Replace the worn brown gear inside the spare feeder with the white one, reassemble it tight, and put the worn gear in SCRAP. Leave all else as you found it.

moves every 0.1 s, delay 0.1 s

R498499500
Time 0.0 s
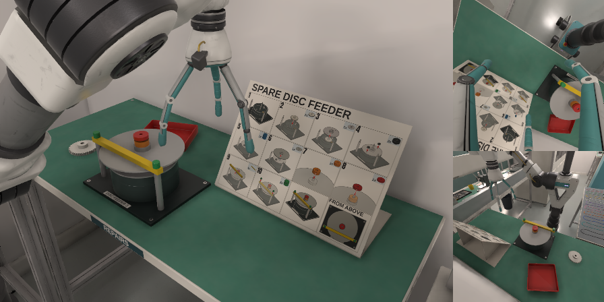C532 R492593416500600500423500563175t500404700i583548700m417548700e471517329

R498500500t500506500i495497500m505497500
R498501500t500512500i490494500m510494500
Rt500512500i490494500m510494500
Rt500511500i491495500m509495500
R498500500t500511500i490495500m510495500
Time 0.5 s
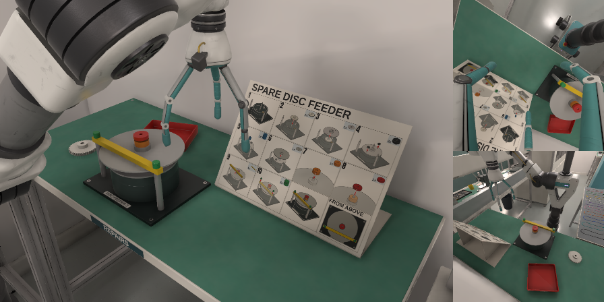C532 R492593416500600500423500563161t500413700i575543700m425543700e471517329

Rt500511500i491495500m509495500
Rt500511500i491495500m509495500
Rt500511500i491494500m509494500
Rt500511500i491494500m509494500
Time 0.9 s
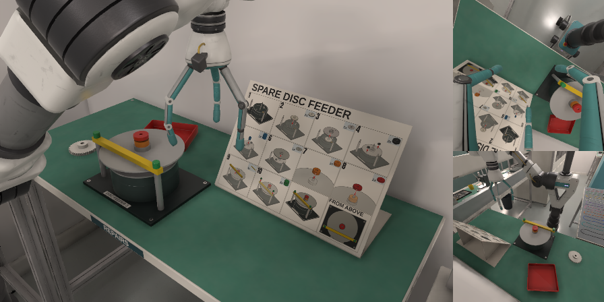C532 R491594417500600500423500563133t500428700i563537700m437537700e472517329

Rt500511500i490494500m510494500
R498498500t500511500i490495500m510495500
R497497500t500511500i490495500m510495500
Rt500512500i490494500m510494500
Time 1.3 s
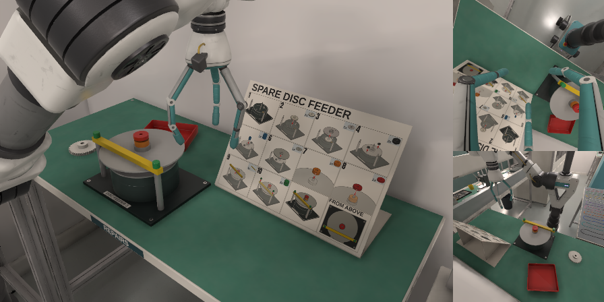C532 R491594417500600500423500563101t500444700i550529700m450529700e472517329

Rt500512500i490494500m510494500
Rt500512500i490494500m510494500
Rt500512500i490494500m510494500
Rt500512500i489494500m511494500
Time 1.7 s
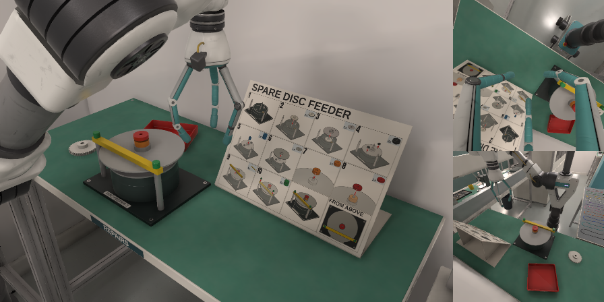C532 R491593417500600500423500563071t500460700i537522700m463522700e471517329

Rt500513500i489494500m511494500
Rt500506500i489494500m511494500
R499500500t500506500i495497500m505497500e503499499
Ri495497500m505497500e503496499
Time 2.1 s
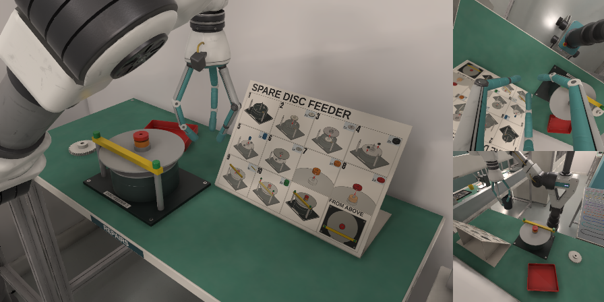C532 R491593417500600500423500563041t500475700i524514700m476514700e471517329

Rt500508498i493496498m507496498e504491499
R498500499t500516495i480488493m520488493e505488499
Rt500499500i501500500m499500500e505485499
Ri506503502m494503502e506484500
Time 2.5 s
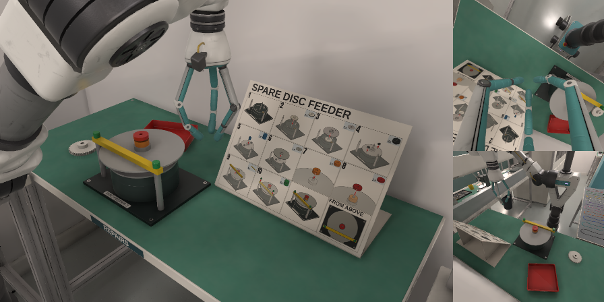C532 R491593417500600500422500563017t500485698i513508697m487508697e472514329

Re506483500
R498499500e506483500
Re506483500
R498498500e506485500
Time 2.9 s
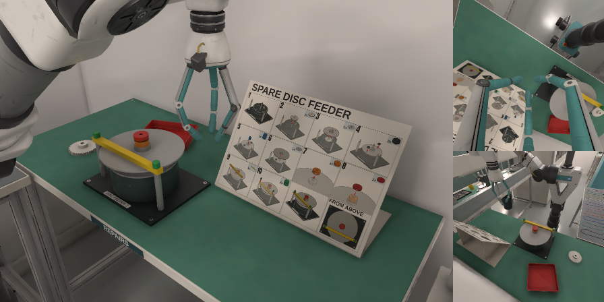C532 R491594416500600500423500563030t500478699i518510699m482510699e473507330

Re506487500
R498498500
Re503494499
hold
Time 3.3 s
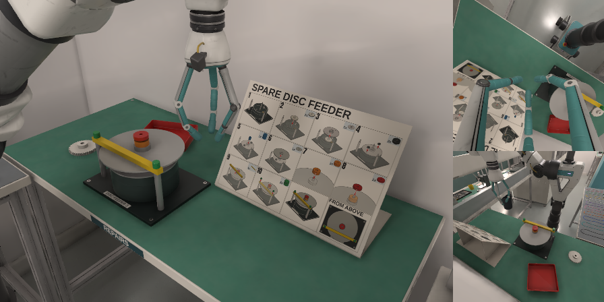C532 R491593416500600500423500563030t500478699i518510699m482510699e474502331

hold
hold
hold
B499500500
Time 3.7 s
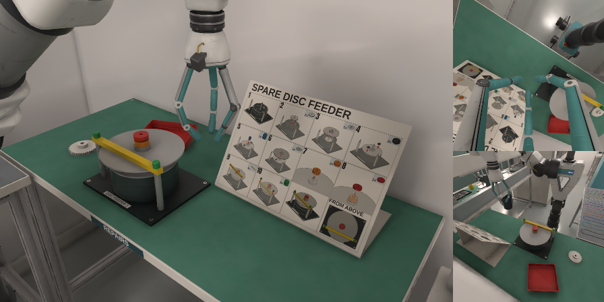C532 R491593416500600500423500563030t500478699i518510699m482510699e475500331

B492500500
B482500500
B478500500
B485500500
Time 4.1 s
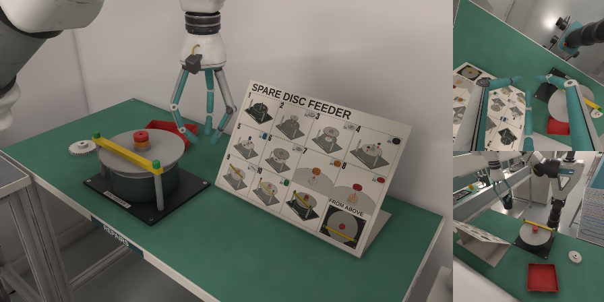C532 R488593413500600500423500563030t500478699i518510699m482510699e472500328

hold
hold
hold
hold
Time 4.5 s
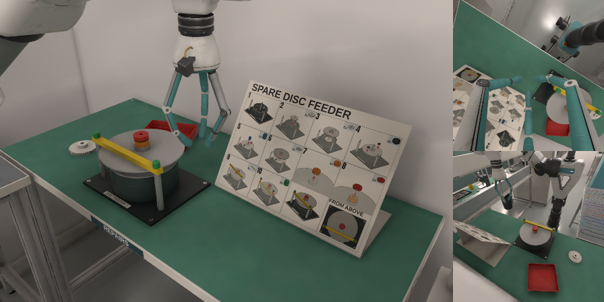C532 R487594411500600500423500563030t500478699i519510699m482510699e470500325

hold
hold
hold
hold
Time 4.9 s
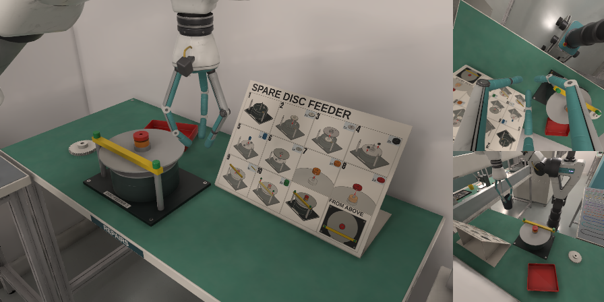C532 R486593411500600500423500563030t500478699i519510699m482510699e470500325

R499498498
R501498497
R503498494501500500500
R504498492502501500500
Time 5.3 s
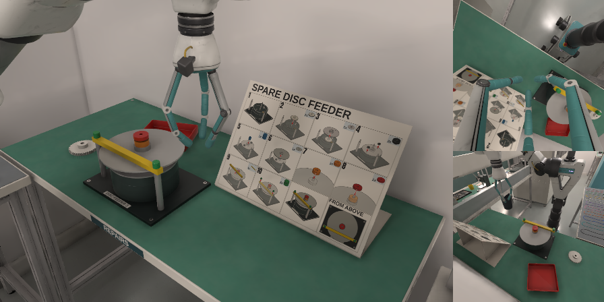C532 R487593410500600500423500563030t500478699i519510699m482510699e470501325

R506498489503501500500
R507498486503501500500
R509498484503501500500e498513476
R510499483504500500500
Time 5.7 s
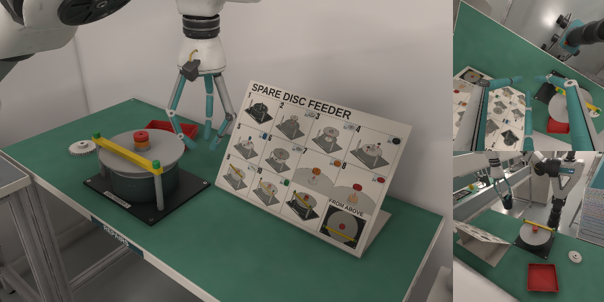C532 R489593407500600504423497564030t500478699i519510699m482510699e470504319

R510500482504500500500
R509502482505500500500
R509504482505500500500
R508506483506499501500
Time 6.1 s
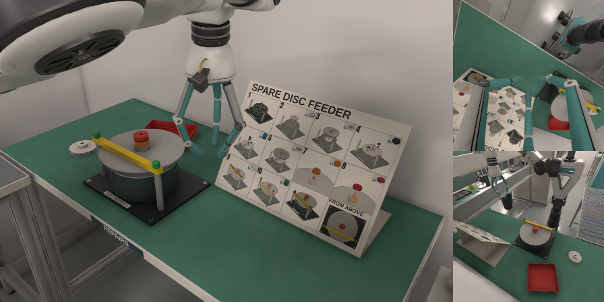C532 R493593402499600508423494564030t500478699i519510699m482510699e469509311

R506509484506498501500
R505512486506497502500
R502514490506495502500e503539476
R500516494507494502500e505543479
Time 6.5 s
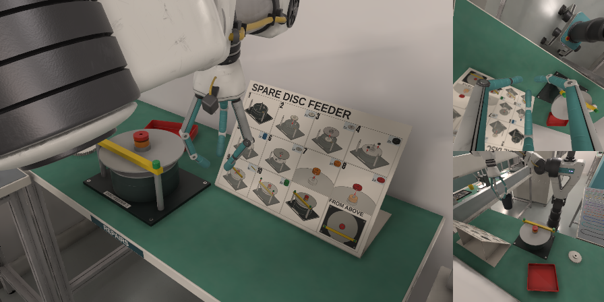C532 R496597396497599516422488561030t500478699i519510699m482510699e469520301

R498517499507492502500e508548483
R496518505507491501500e510549488
R493519511507489501500e512550494
R490519517507487501500e513548499
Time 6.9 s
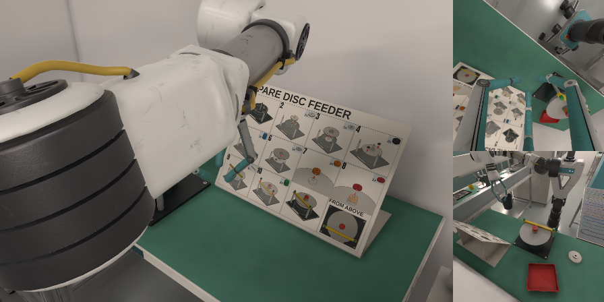C532 R495603396493597524417481553030t500478699i519510699m482510699e471535295

R487519522507486501500e515547506
R484517528507484500500e517545512
R481514533507484500500e519540518
R477511535506484501500
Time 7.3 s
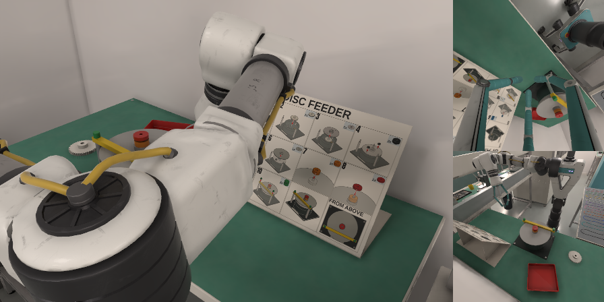C532 R491609404488594531410476536030t500478699i519510699m482510699e476551296

R473507536505485502500
R469503536504486504500
R467501535503486504500e518520531
R467498535502486503500e517504530
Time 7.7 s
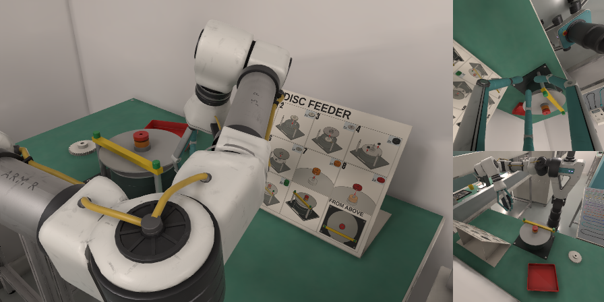C532 R482612416479592533406472519030t500478699i519510699m482510699e483564305

R466495533501485501500e517495534
R465494533500484500500e517493536
R466493531499484499500e516492537
R469492527499485497500e513488535
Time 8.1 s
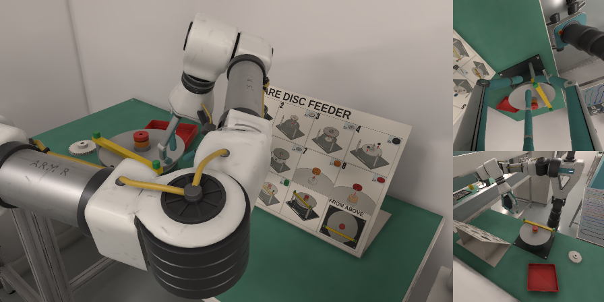C532 R471611427472591530405470502030t500478699i519510699m482510699e490566318

R471491522498486496500e511486534
R473491519497486495500e510482534
R476491517496487494500e509478534
R479491514496488493500e506475530
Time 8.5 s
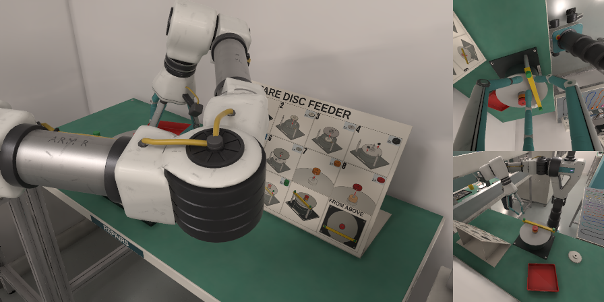C532 R462609434472593523404474487030t500478699i519510699m482510699e494561331

R483490511496489492500
R485491508495490491500e501470526
R488493506495491491500e500470522
R492492505495492491500e498467519
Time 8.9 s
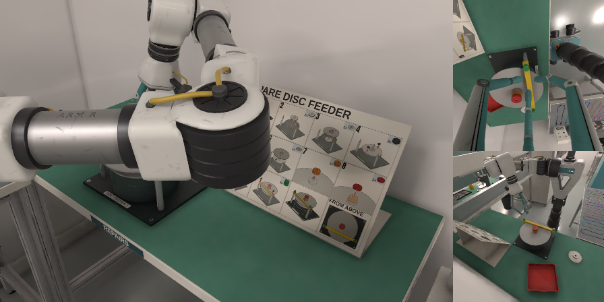C532 R457607437478597514405482476030t500478699i519510699m481510699e496553342

R494492503495493491500e497471517
R496491501495494491500e496471514
R497492500495495491500e495472512
R499492500496496492500e494475510
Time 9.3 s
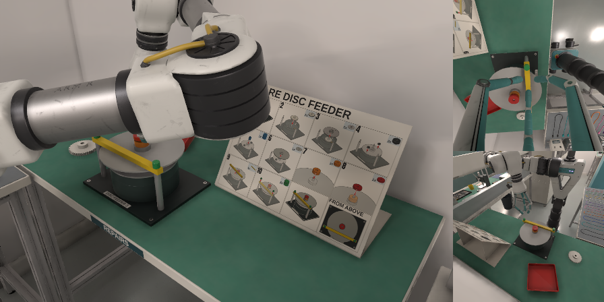C532 R456605438486599508405489470030t500478699i519510699m481510699e496542350

R500493499496497493500e495480508
R500494499497497494500e495482506
R501494498497498494500e495484505
R500495499498498495500e495486504
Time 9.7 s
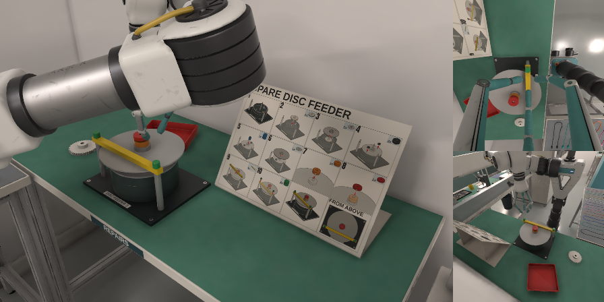C532 R458603438495600502406496466030t500478699i519510699m481510699e494534354

R500496499498499496500e496489502
R500496499
R500497499499500498500
R499498499
